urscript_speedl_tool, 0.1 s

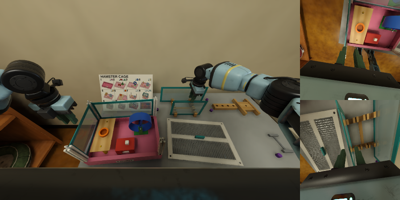R 285 476 492, -1 100 3, 0 -3 100, 28. L -329 353 231, 0 100 0, 100 0 0, 24. Base. Head 0 45. Camera 1436, 0 71 71, 100 0 0

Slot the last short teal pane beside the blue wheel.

speedl(in_tool([0.011, 0.000, 0.073, -0.10, 0.01, -0.12]), a=5) # right
rq_move(191) # right
speedl(in_tool([0.000, 0.000, 0.000, 0.00, 0.00, 0.00]), a=5) # left
rq_move(200) # left
set_base([0.000, 0.000, 0.00])
set_head([0.00, 0.00])
